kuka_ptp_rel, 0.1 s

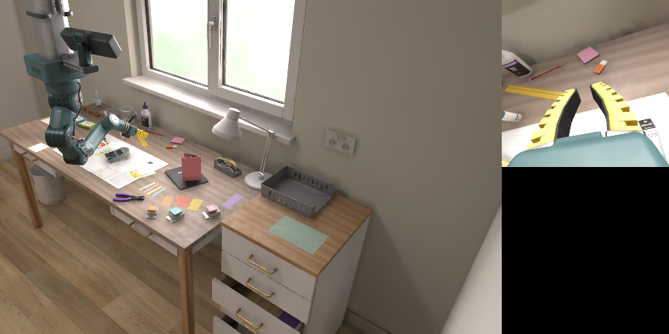R joints -123 -37 57 76 -36 -53 -135, -108 456 70, 2 82 -57, 100 -3 0, 22. Torso joints 349. Base. Camera 1525 -771 1048, -50 70 -51, 79 61 5

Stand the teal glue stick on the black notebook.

PTP_REL {A1 0.20, A2 0.11, A3 0.02, A4 -0.09, A5 0.11, A6 0.10, A7 -0.22}
GRIP(21.5)
SET_base({forward -29.7, left -0.9, turn_left 0.08})
